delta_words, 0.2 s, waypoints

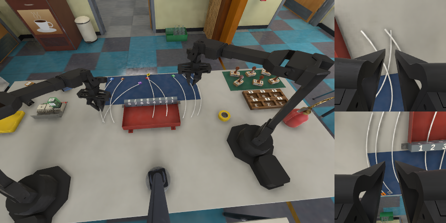R 122 504 514, -2 100 0, -100 -2 -7, 16. L -347 586 412, -2 98 -18, -99 1 15, 16. Camera 654, 0 83 56, 100 0 0

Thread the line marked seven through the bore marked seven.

R right 0 tipaway 0 close 1 L left 4 down 7 away 1 tipnear 1 close 1
